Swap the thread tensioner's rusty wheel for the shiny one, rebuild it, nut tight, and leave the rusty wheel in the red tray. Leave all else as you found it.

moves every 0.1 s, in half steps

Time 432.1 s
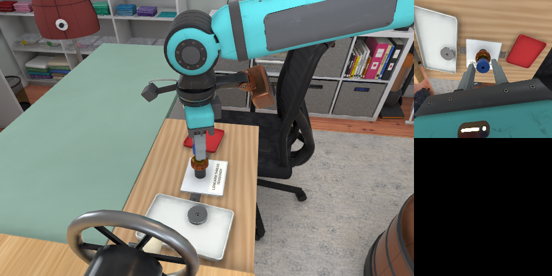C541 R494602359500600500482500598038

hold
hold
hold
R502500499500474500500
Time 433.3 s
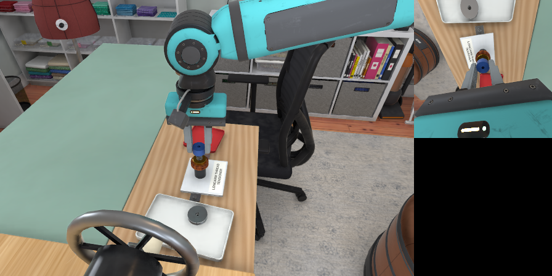C541 R493602359500600500400500496027

R502498499500374500500
R502498499500374500500
R502498499500374500500
R503498501500372500500
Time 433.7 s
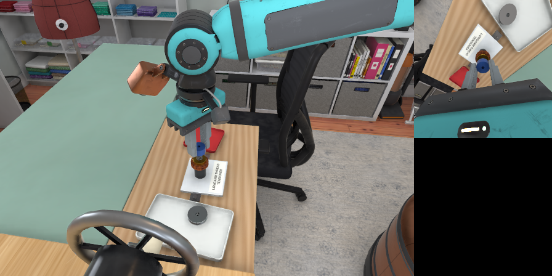C541 R493602359500600500435500424027

R503498501500372500500
R503498501500372500500
R503498501500374500500
R503498501500374500500
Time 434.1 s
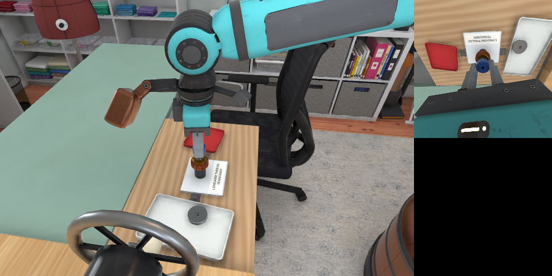C541 R493602359500600500514500401027

R503496501500372500500
R503496501500372500500
R503496501500372500500
R503496501500374500500
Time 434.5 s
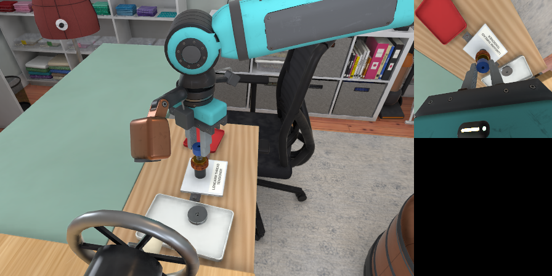C541 R493602359500600500583500444027

R503496501500374500500
R503496501500372500500
R503496501500372500500
R503496501500372500500
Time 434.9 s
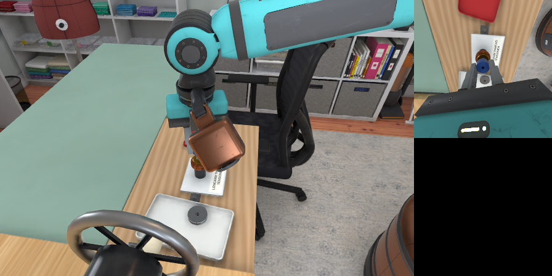C541 R493602359500600500597500524027

R503496501500374500500
R503496501500374500500
R503496501501374502500
R503496501501398502500
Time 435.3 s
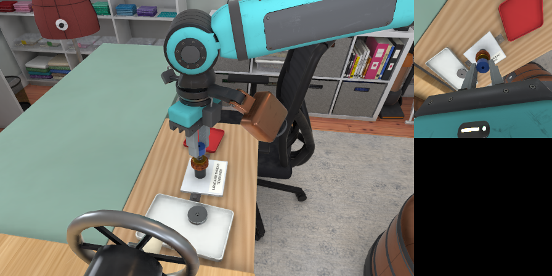C541 R494602359500600500547500588027

R503496501500442500500
hold
hold
hold
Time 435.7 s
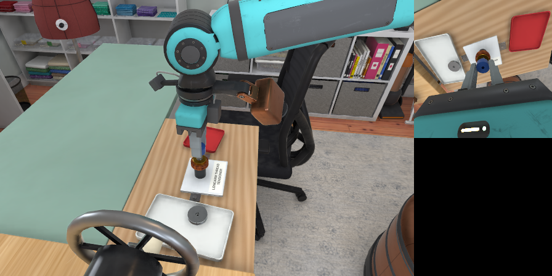C541 R494602359500600500524500597027

R502496499500500500511
hold
hold
hold
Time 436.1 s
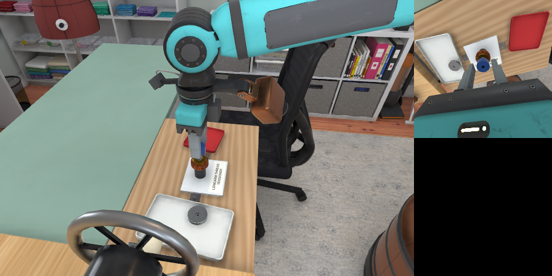C541 R494601359501600500523500597038

R503502501500508500500
R503500501500546500500
R503500501501590502500
R503500501501618502500
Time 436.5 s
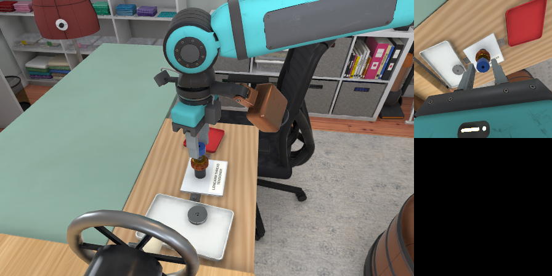C541 R493601359500600500549499587038

R503500501500626500500
R503500501498628501500
R503500501498628501500
R503500501499628503500
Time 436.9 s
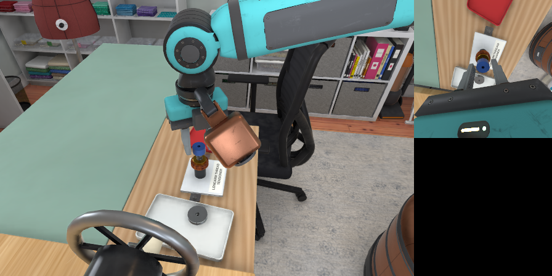C541 R494601359500600500597500523038

R503500501500628500500
R503500501500626500500
R502500499500626500500
R502500499501626502500
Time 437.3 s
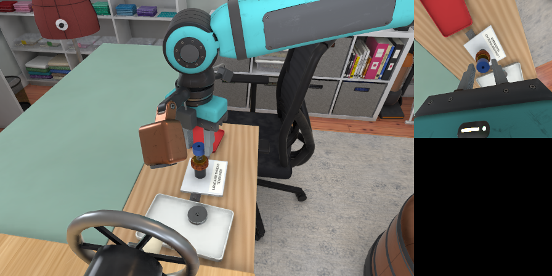C541 R493601359501600500582499443038

R503500501501628502500
R503500501501628502500
R503500501501628502500
R502500499501626502500
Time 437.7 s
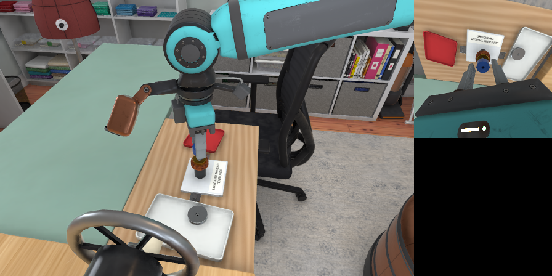C541 R493601359500600500512500401038

R503500501500626500500
R503500501500628500500
R503500501500628500500
R502500499502628499500
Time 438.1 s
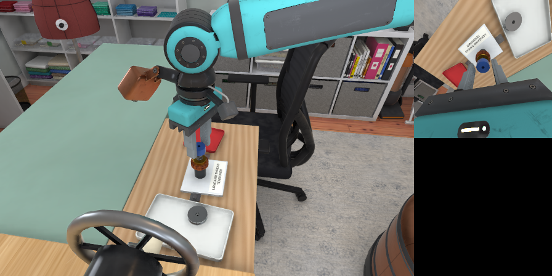C541 R493601359500600499434500425038

R503500501502626499500
R503502501502626499500
R503500501500626500500
R502500499500628500500
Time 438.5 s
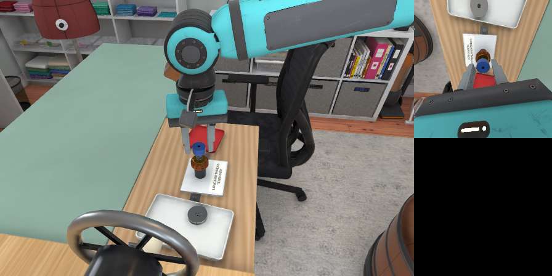C541 R493602359500600500401500487038

R502500499500628500500
R503500501502628499500
R503500501500626500500
R503500501500626500500
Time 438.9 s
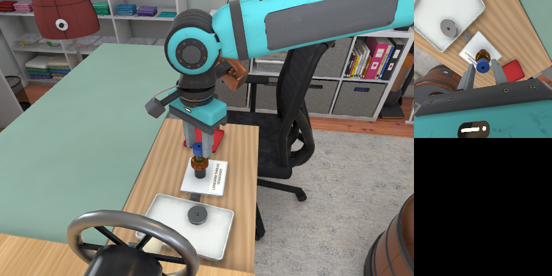C541 R493602359500600500432500573038

R503500501500620500500
R503500501499582498500
hold
hold
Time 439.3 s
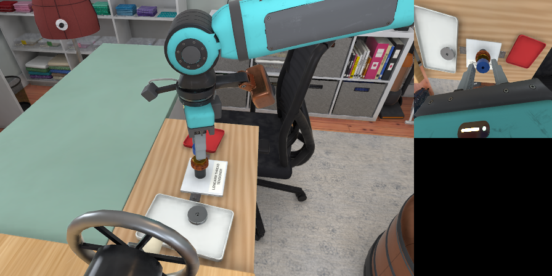C541 R494602359500600500482500598038

hold
R502500499500500500462
hold
hold
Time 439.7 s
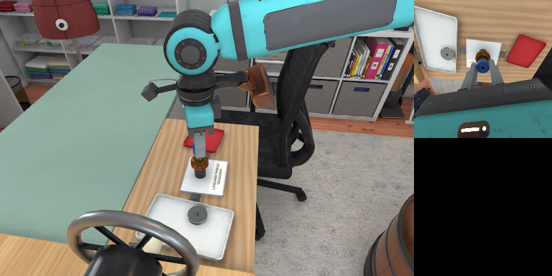C541 R494602359500600500482500598027

hold
R503500501500492500500
R503500501500452500500
R503498501500410500500
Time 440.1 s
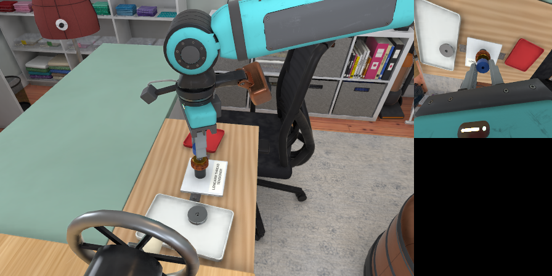C541 R494602359501600500464500593027

R503498501500382500500
R502498499500374500500
R502498499500372500500
R502498499498372501500
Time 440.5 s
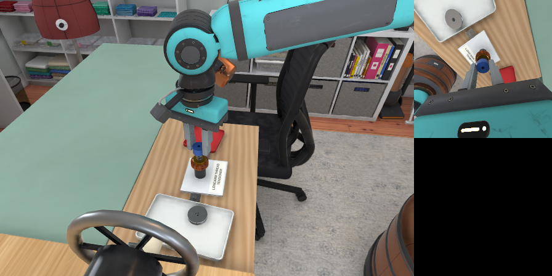C541 R493602359500600500407500537027

R502498499498374501500
R503498501498374501500
R503498501498372501500
R503496501500372500500
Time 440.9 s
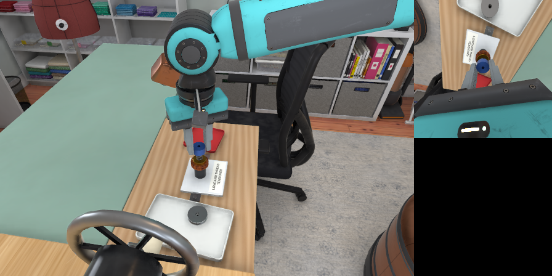C541 R493602359500600500410500456027

R502496499500372500500
R502496499498374501500
R502496499500374500500
R503496501500374500500
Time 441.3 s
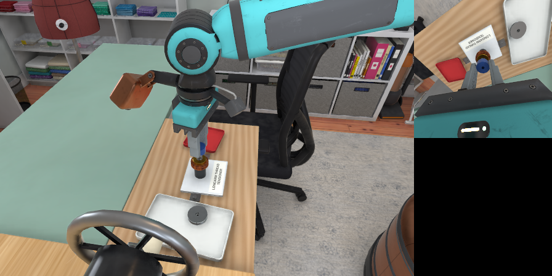C541 R493602359500600500462500407027

R503496501500372500500
R503496501500372500500
R503496501500372500500
R503494501500372500500
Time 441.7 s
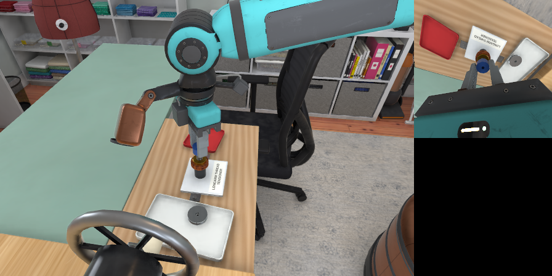C541 R493602359500600500553500415027

R503494501500372500500
R503494501500374500500
R503494501500374500500
R503494501500374500500
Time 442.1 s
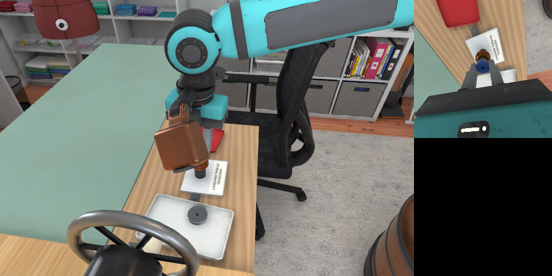C541 R493602359500600500598500482027

R503494501500372500500
R503494501500372500500
R503494501500372500500
R503492501500374500500
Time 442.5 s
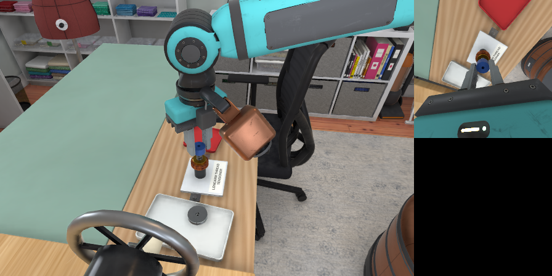C541 R493602359500600500585500553027

R503492501500374500500
R503492501500380500500
R503492501500418500500
hold
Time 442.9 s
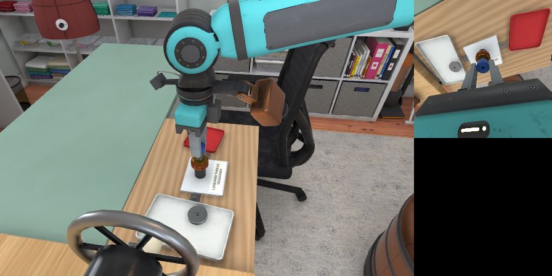C541 R494601359500600500524500597027

hold
hold
R502492499501500502511
hold
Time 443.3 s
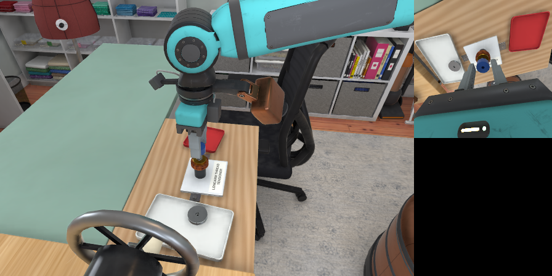C541 R494600359500600500523500597038

R503496501500500500500
hold
R503504501500508500500
R502500499500546500500
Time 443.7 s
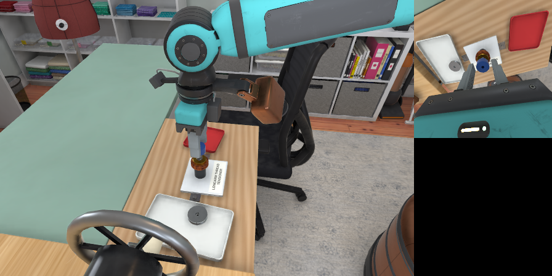C541 R494601359500600500527500596038

R502500499500590500500
R503502501500618500500
R503502501500626500500
R503500501500628500500
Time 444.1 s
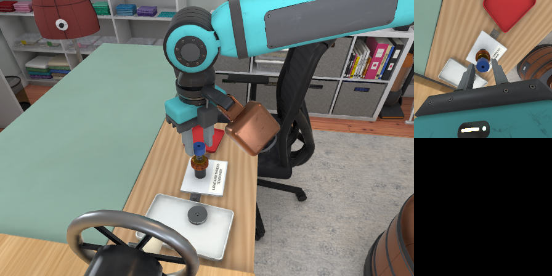C541 R493601359500600501585499552038

R503500501498628501500
R503502501498628501500
R503500501501628502500
R502500499501628502500
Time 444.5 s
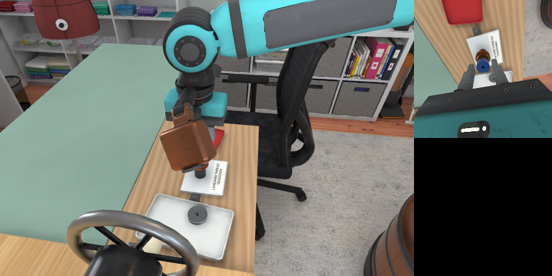C541 R493601359501600500598499481038

R502500499501626502500
R503500501498626501500
R503500501498626501500
R503500501501628502500
